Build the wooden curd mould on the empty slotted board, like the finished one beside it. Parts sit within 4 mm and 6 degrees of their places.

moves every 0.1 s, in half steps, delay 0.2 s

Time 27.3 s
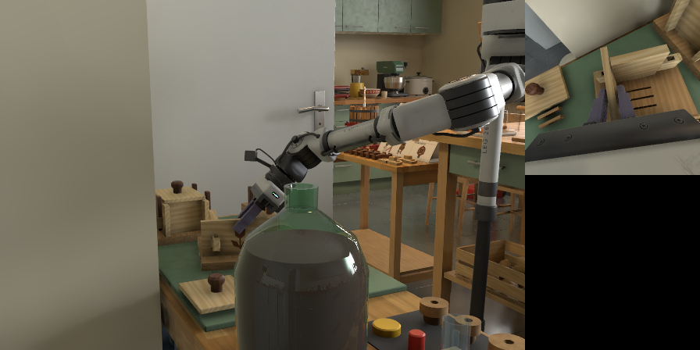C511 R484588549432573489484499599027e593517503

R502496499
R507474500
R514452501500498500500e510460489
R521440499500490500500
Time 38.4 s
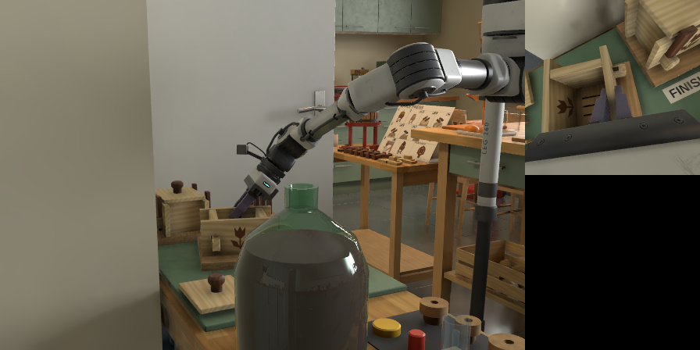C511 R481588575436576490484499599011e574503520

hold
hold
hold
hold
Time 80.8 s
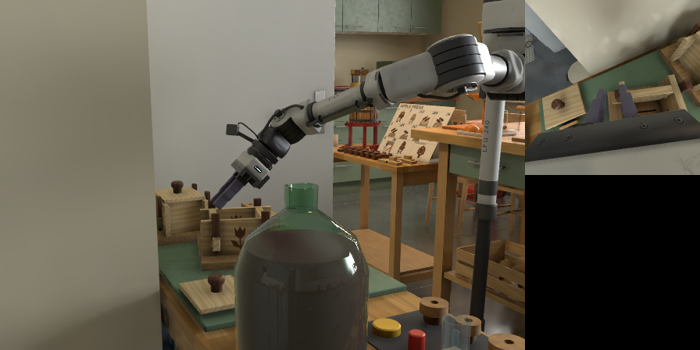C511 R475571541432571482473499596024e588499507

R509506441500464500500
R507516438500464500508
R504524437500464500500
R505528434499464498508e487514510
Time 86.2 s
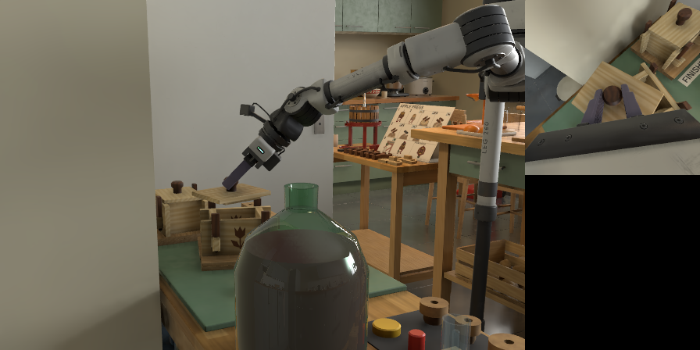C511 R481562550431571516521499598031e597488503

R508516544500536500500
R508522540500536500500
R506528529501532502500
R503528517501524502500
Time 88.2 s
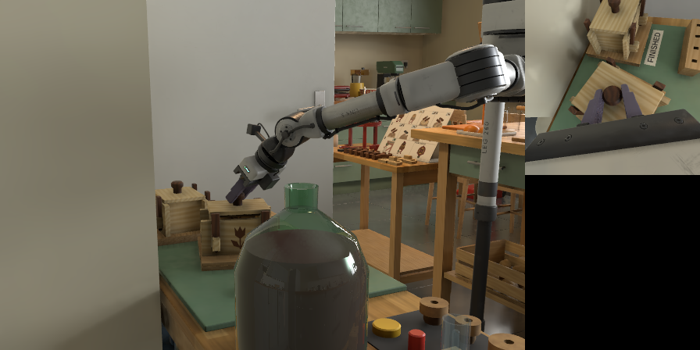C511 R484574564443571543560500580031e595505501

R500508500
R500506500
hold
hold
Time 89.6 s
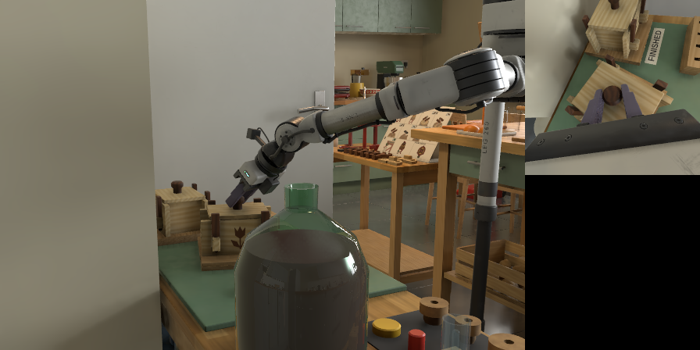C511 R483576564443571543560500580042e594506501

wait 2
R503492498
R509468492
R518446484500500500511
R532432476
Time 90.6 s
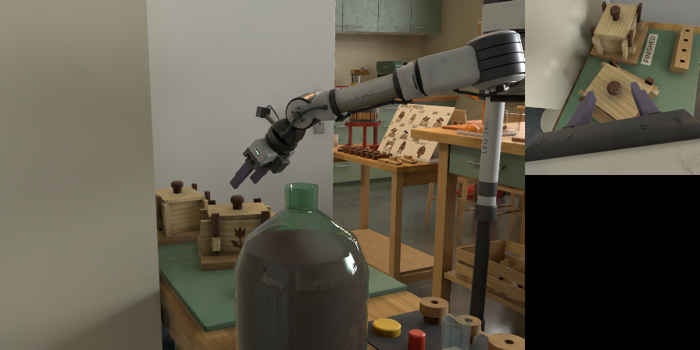C511 R492560558443570542560500580074e607496495

R526464482
R511484491
R501496497
R498500501
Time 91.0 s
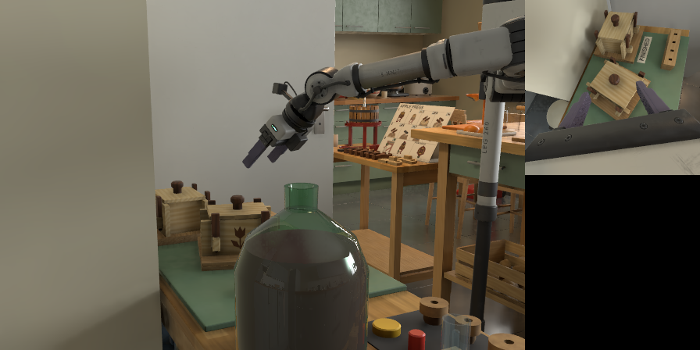C511 R499549552443570542560500580080e614492493

hold
hold
hold
hold
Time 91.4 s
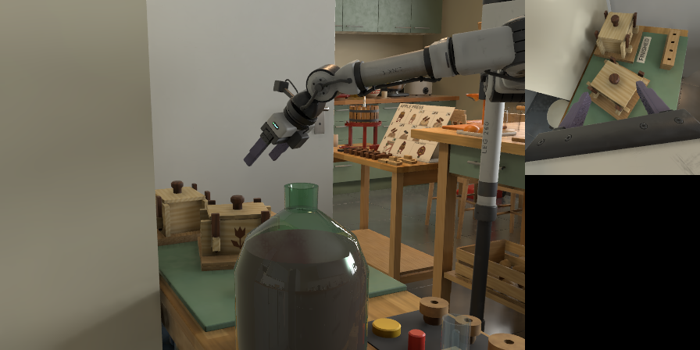C511 R498549552443570542560500580080e614493493

hold
hold
hold
hold
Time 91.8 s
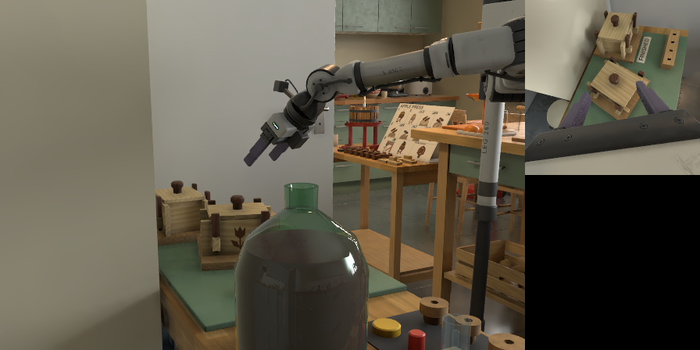C511 R498549552443570543560500580080e614493493

hold
hold
hold
hold
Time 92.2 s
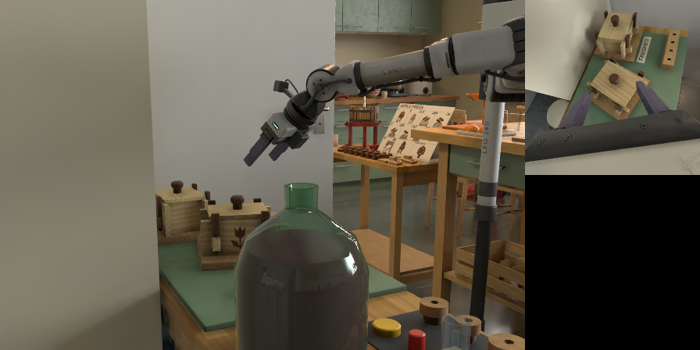C511 R498549552443570543560500580080e614493493

done
